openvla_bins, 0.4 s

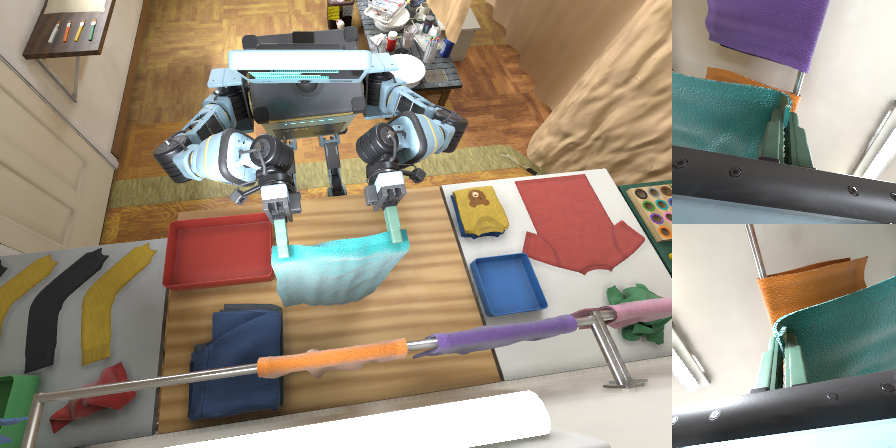R -101 55 620, 16 96 -23, -5 24 97, 5. L 120 28 642, 15 96 -22, 6 -23 -97, 3. Base. Camera 1835, 2 -43 -90

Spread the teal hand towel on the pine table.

123 124 171 160 123 131 0 123 123 171 161 123 131 0 128 128 128
